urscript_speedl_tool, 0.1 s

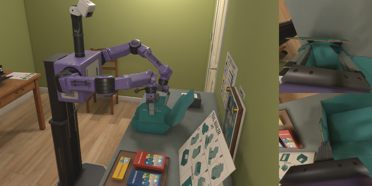R 87 655 1217, 8 97 -24, 16 23 96, 2. L 145 696 1461, -20 96 -21, 92 11 -36, 93. Base. Camera 795, 1 40 92, 100 -2 0

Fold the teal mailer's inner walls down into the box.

speedl(in_tool([0.000, 0.000, 0.000, 0.00, 0.00, 0.00]), a=5) # right
rq_move(254) # right
speedl(in_tool([-0.044, -0.059, 0.053, 0.73, -0.03, 0.62]), a=5) # left
rq_move(0) # left
set_base([0.000, 0.000, 0.00])
